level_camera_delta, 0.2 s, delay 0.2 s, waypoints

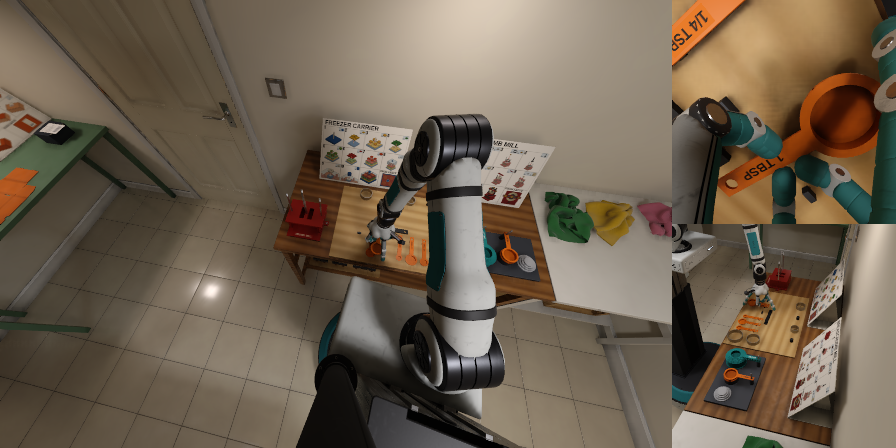R 188 915 414, 1 100 0, -98 1 18, 16, tips 0 -16 132, 93 -30 143, 9 13 132, -9 13 132, -98 -32 141. Base. Camera 963, 0 88 47, 100 0 0

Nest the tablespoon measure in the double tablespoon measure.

R600490500500500501486t500503498i501500500m499499499r501498499l505501503 B500500500
